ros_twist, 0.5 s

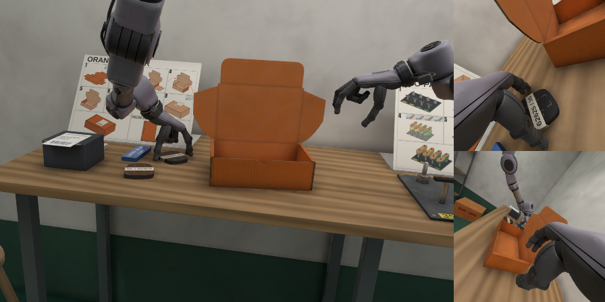R 344 -178 192, 11 32 -94, 32 89 34, 58, tips 15 10 124, 24 83 125, 5 83 125, -11 40 66, -27 38 59. L 506 281 15, 0 0 -100, -60 80 0, 96, tips 15 9 124, 26 -104 125, 5 -105 125, -11 -40 66, -27 -38 59. Base. Camera -601 171 371, 96 -4 -29, -3 -100 6

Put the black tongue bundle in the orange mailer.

right_twist: {linear: {x: 0.000, y: 0.000, z: 0.000}, angular: {x: 0.00, y: 0.00, z: 0.00}}
right_gripper: {position: 0.057}
right_thumb: {thumb_x: 0.000, thumb_y: 0.000, thumb_z: 0.000}
right_index: {index_x: 0.000, index_y: 0.000, index_z: 0.000}
right_middle: {middle_x: 0.000, middle_y: 0.000, middle_z: 0.000}
right_ring: {ring_x: 0.000, ring_y: 0.000, ring_z: 0.000}
right_little: {little_x: 0.000, little_y: 0.000, little_z: 0.000}
left_twist: {linear: {x: 0.000, y: 0.000, z: 0.000}, angular: {x: 0.00, y: 0.00, z: 0.00}}
left_gripper: {position: 0.056}
left_thumb: {thumb_x: 0.000, thumb_y: -0.022, thumb_z: 0.001}
left_index: {index_x: -0.003, index_y: 0.029, index_z: 0.001}
left_middle: {middle_x: 0.000, middle_y: 0.029, middle_z: 0.000}
left_ring: {ring_x: 0.000, ring_y: 0.000, ring_z: 0.000}
left_little: {little_x: 0.000, little_y: 0.000, little_z: 0.000}
cmd_vel: {linear: {x: 0.000, y: 0.000}, angular: {z: 0.000}}
